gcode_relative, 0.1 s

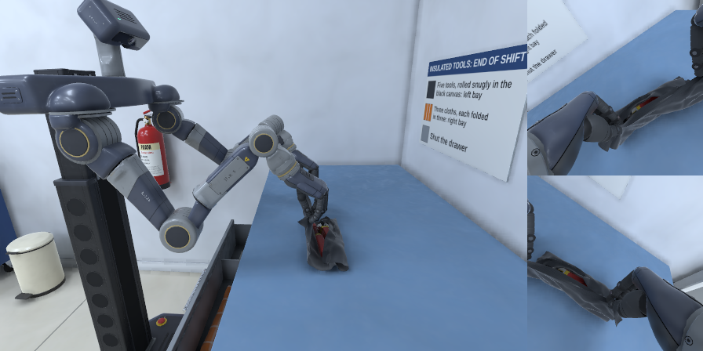R 593 -128 964, 0 12 -99, 100 0 0, 0, tips 15 43 124, 23 49 125, 4 49 126, -12 47 122, -27 49 109. L 588 64 957, 0 -12 -99, -100 0 0, 0, tips 13 -40 126, 21 -50 126, 4 -51 127, -13 -47 122, -28 -49 109. Base. Camera 553 -802 1282, -11 95 -30, 99 11 -4

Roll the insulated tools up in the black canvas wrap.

T1 G91 G1 X7.7 Y0.1 Z0.6
T2 G91 G1 X7.4 Y-0.6 Z1.0
